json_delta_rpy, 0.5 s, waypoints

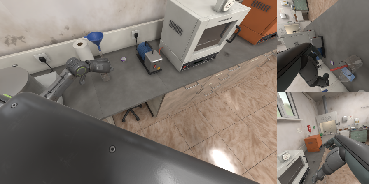R 613 -432 603, 72 33 -61, 59 -76 29, 114, tips 18 -13 147, 25 124 148, 5 125 149, -15 125 145, -33 123 122. L 574 456 177, 69 44 -57, -39 89 22, 39, tips 18 -16 138, 18 -94 139, 8 -51 88, -12 -48 79, -25 -46 71. Camera 119 24 752, 50 19 -85, 36 -93 0

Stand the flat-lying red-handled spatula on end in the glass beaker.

{"done": true}
